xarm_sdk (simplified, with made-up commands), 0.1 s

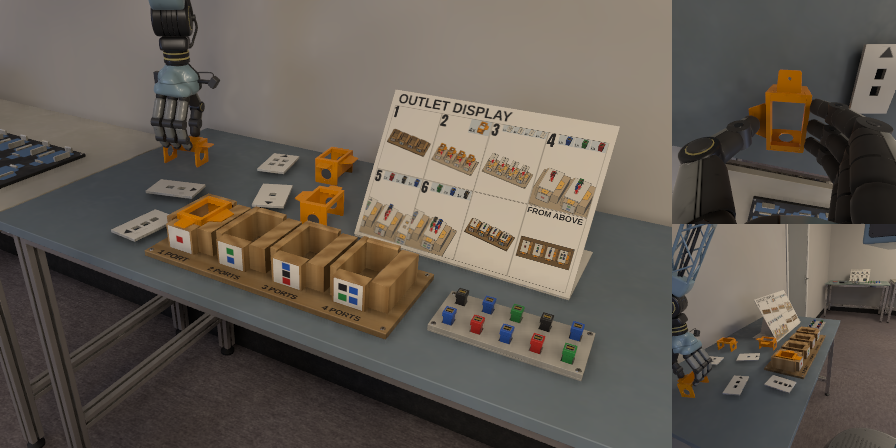R 688 453 85, 1 0 -100, -91 -42 -1, 63, tips 0 -45 176, 30 41 178, 0 41 178, -30 41 178. Camera -120 -792 577, 66 60 -46, 68 -74 1
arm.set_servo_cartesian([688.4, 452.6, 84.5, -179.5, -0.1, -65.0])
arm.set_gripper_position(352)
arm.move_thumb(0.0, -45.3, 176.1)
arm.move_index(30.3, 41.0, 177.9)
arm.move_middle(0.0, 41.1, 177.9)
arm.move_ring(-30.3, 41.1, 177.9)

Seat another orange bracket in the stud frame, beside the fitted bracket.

arm.set_servo_cartesian([673.1, 410.6, 100.2, -179.5, -0.1, -74.0])
arm.set_gripper_position(268)
arm.move_thumb(0.0, -30.0, 173.3)
arm.move_index(30.3, 34.2, 177.1)
arm.move_middle(0.0, 34.3, 177.1)
arm.move_ring(-30.3, 34.4, 177.1)
